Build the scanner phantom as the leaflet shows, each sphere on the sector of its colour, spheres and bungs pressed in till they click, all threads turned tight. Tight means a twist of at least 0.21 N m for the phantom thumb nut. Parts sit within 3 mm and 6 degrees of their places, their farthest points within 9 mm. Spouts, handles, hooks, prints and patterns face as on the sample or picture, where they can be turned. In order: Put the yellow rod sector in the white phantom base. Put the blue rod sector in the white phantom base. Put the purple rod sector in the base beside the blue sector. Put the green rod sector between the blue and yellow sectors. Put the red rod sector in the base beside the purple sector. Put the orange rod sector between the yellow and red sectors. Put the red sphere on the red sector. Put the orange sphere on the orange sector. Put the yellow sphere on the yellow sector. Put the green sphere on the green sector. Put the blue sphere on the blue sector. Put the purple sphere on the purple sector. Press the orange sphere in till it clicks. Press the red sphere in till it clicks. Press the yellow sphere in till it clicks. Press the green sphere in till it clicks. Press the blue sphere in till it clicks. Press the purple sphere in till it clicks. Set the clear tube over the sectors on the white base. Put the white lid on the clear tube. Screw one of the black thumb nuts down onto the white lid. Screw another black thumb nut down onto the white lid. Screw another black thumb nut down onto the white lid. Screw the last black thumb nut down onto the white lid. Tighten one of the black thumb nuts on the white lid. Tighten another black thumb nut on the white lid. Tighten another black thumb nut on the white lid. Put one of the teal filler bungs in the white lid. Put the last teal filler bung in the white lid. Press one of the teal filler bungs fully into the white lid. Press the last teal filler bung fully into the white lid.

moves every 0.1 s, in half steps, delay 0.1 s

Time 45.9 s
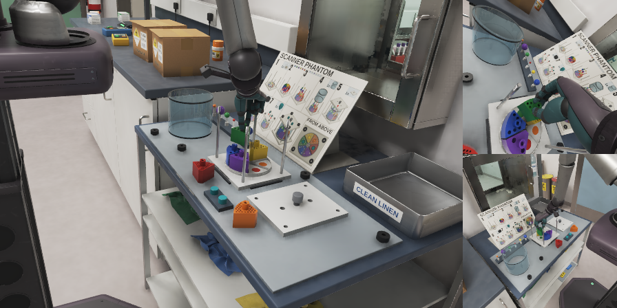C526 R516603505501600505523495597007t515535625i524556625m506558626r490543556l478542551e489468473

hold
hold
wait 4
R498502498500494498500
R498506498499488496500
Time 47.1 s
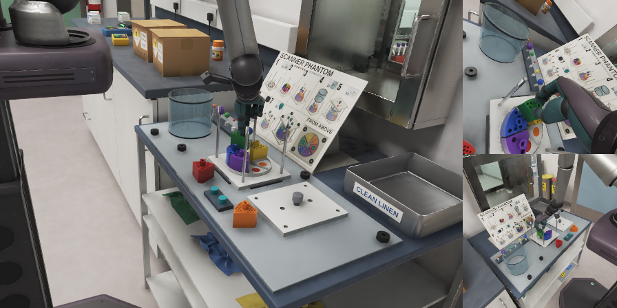C526 R516608505503600505516495599007t515535625i524556625m506558626r490543556l478542551e491473474

R500538498
R498530498
R500520498
R500516498
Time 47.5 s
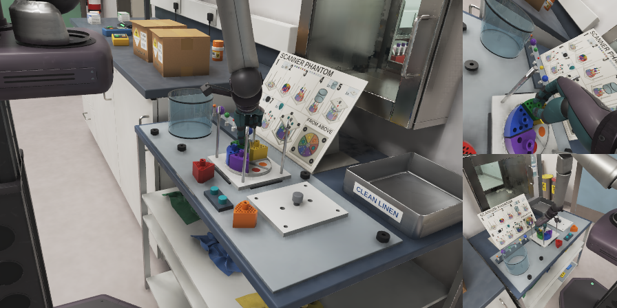C526 R516614505503600505516495599007t515535625i524556625m506558626r490543556l478542551e494478474

hold
R498504498
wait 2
R498500498t500506498i499497499m500496498
Rt501500500i500500501m500499500
R498498498t500498500i500502500m500502500
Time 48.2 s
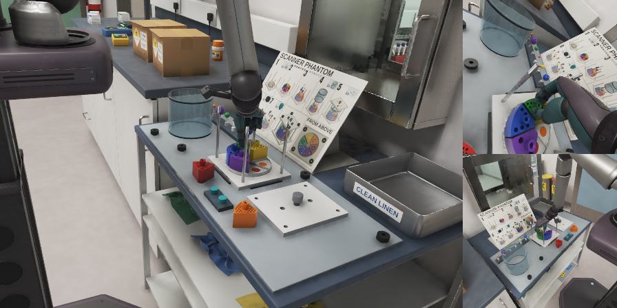C526 R517615505503600505516495599009t516534625i524557626m506559626r490543556l478542551e494479474

Rt500496500i500504500m500504500
Rt500494499i500507499m500507499r500499502l500499501
Rt500495499i500507499r500497503l501498505
Rt500498500i500504500m500502500r500498506l500499503
Rt500501500i500501500m500499500r500499504l501498503
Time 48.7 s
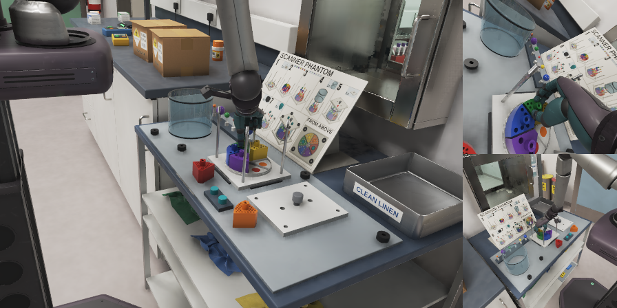C526 R516615505503600505516495599021t515528624i524564625m506565625r490541558l478540554e494479474

Rl501498503
R500496498t500499500i500501500m500501500r500500502
R500478498500498500500t500499500m500501500r500500502
R500454498500494500500r500500502l500500502
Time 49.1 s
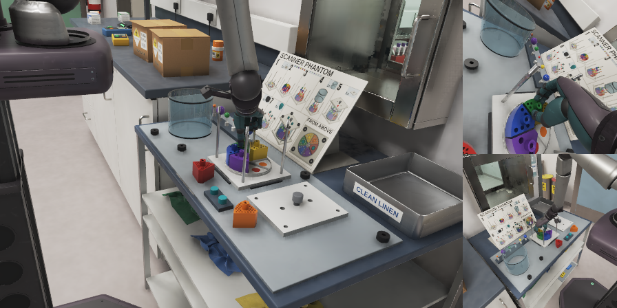C526 R516614505503600505516495599021t515529624i524565625m506565625r490540563l479538557e493478474

R500424498502484500500r500500502
R497402497502472500500r500500502
R492386492500460500500r500500502l500501501
R481388480498452502500
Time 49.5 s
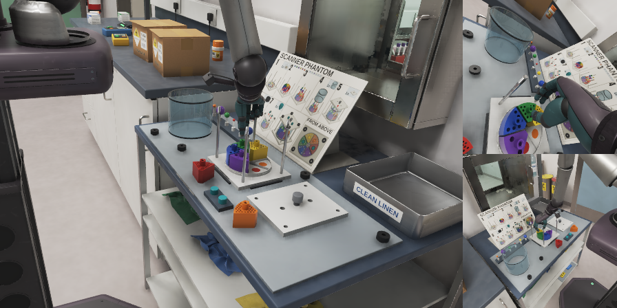C526 R516601505503600506504494600022t515528624i524565625m506565625r490540565l479538559e487466472

R455422455498444502500
R431466429498440502500
R413506415498444502500
R411532413501448504500
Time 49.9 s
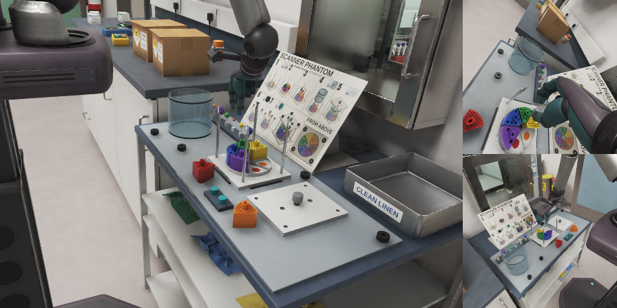C526 R508588496500600506470495595022t515528624i524565625m506565625r490540566l478539560e483459469

R414552419501450504500
R422566427500450502500
R443578445498454502500
R461580464498460500500
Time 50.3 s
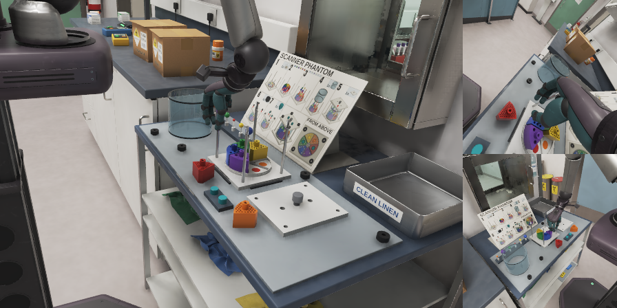C526 R493598482497600505443494582022t515528624i524565625m506565625r490540566l478539560e489466469

R482570482500470500500
R490552494500480500500
R497530497
hold
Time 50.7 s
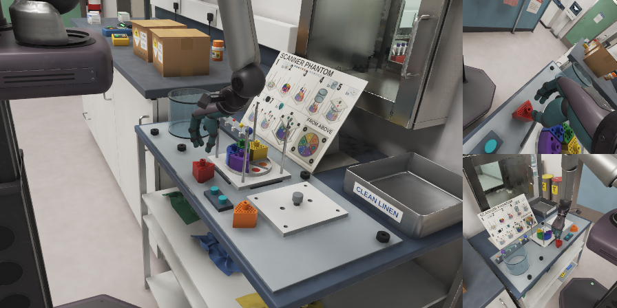C526 R490610479496600504429494570022t515528624i524565625m506565625r490540566l478539560e494476471

hold
R498500498500500500500
hold
hold
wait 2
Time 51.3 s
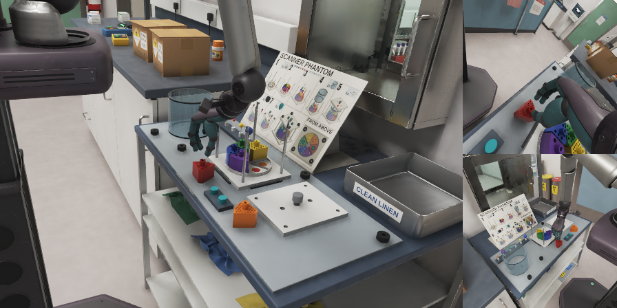C526 R490611479496600504429494570022t515528624i524565625m506565625r490540566l478539560e494477472

R500498498
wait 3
R500518498
R500536500
R500546500
R500542500
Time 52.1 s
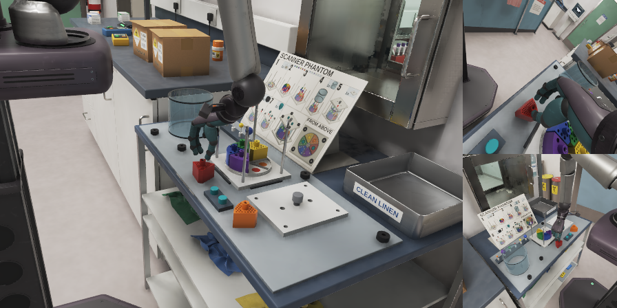C526 R490616479495600504429494570022t515528624i524565625m506565625r490540566l478539560e496481472

R498528498
hold
hold
hold
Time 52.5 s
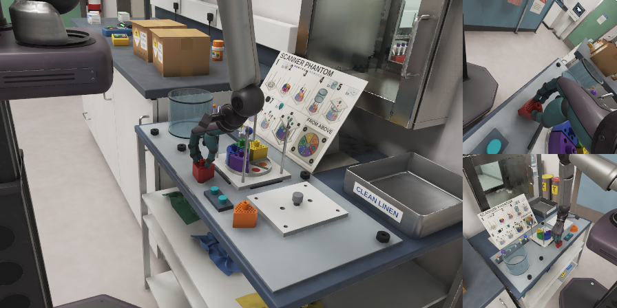C526 R490619479496600504429494570022t515528624i524565625m506565625r490540566l478539560e497485472

hold
Rt500505500i500495500m500495500
hold
Rt500505500i500495500m500495500
Rt500504500i500495500m500495500
Rt499504500i500495500m500495500
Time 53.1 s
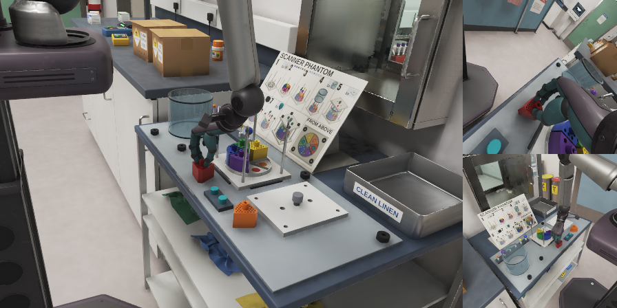C526 R490619479496600504429494570012t515533624i524560625m506560625r490540566l478539560e497484472

Rt500501500i500499500m500499500
Rt500505498i499498499m500498498r500500499
Rt501510496i499496498m500496497r500500497l501500497
Rt501512496i499494498m500495497
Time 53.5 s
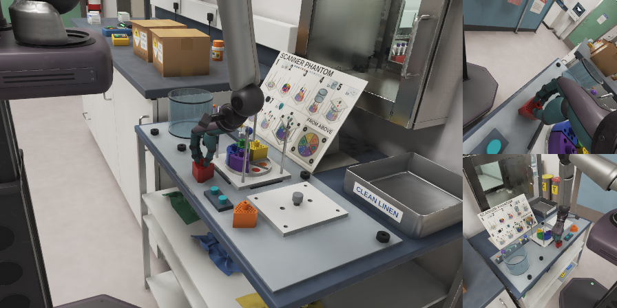C526 R490619479496600504429494570009t515535624i524559625m506558625r490540565l479539559e497485472

Rr500500497
R498488498500502500500r500500497l501500498
R498466498500504500500r500500497l501500498
R500444498500516500500r500500497l500500498
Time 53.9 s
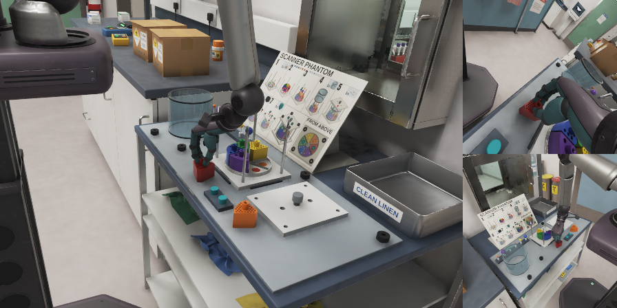C526 R490617479496600504429494570008t516536624i524558625m507558625r490540561l479539556e496483472

R500430498500534500500r500500497l500500498
R500418498500554500500
R499406496500570500500r500501498l500501498
R500400498500578500500
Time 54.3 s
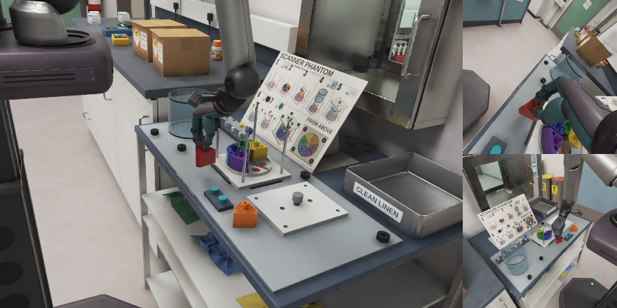C526 R490603479497600505452495588007t516536624i524558625m507558625r491540558l479540553e492468466

R500398498502582500500
R506406501502582500500r499501499l500501499
R516420500500584500500
R530440506500584500500
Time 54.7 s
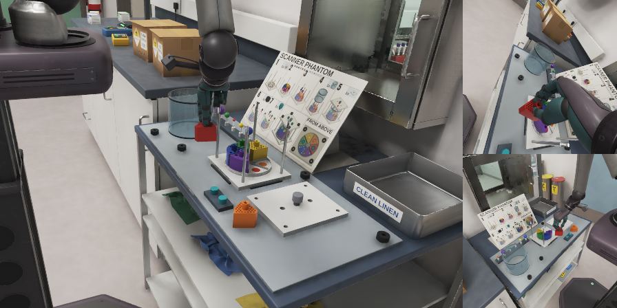C526 R492587479500600506502494600007t516536624i524558625m507558625r490541557l478541552e480451458

R545462508500584500500r500501499l500501499
R562482511500584500500
R575500514500584500500
R583510514500584500500
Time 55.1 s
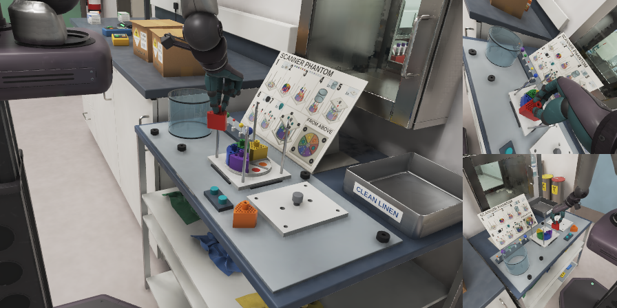C526 R502582482502600505552495585007t516536624i524558625m507558625r490542556l478542551e474446459

R585518516500584498500
R587520515500584498500
R585524516500584498500
R575532516500584498500
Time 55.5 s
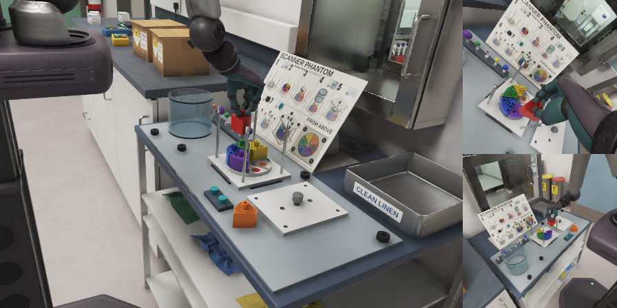C526 R518586485504600503588495548007t516536624i524558625m507558625r490542556l478542551e474450471

R558548512500582498500
R539560508500576498500
R522566505500566498500
R509560502497552497500
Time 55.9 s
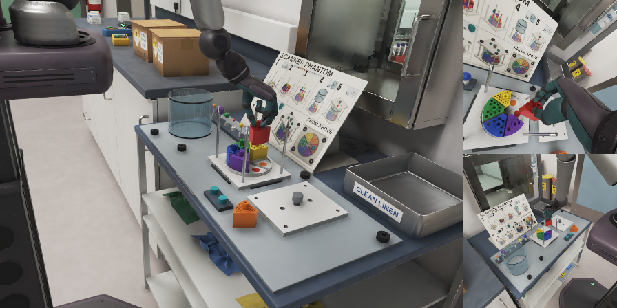C526 R526596486505600501600495502007t516536624i524558625m507558625r490542556l478542551e469462492

R502548500497536497500
R500530500498522498500
R502514498
R502504498500504500500
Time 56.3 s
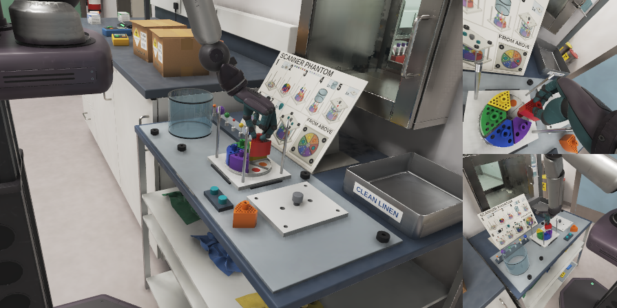C526 R526602487505600499599495485007t516536624i524558625m507558625r490542556l478542551e464472503

hold
hold
Ri498494498m499496499r500501500
hold
hold
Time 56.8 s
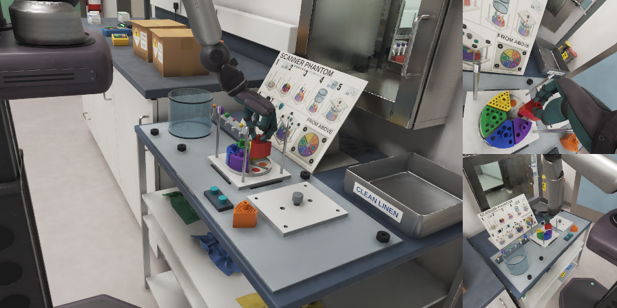C526 R527603487506600499599494484007t516536624i524558625m506558625r490543556l478542551e464472504

hold
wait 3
R499500496
R499500494
hold
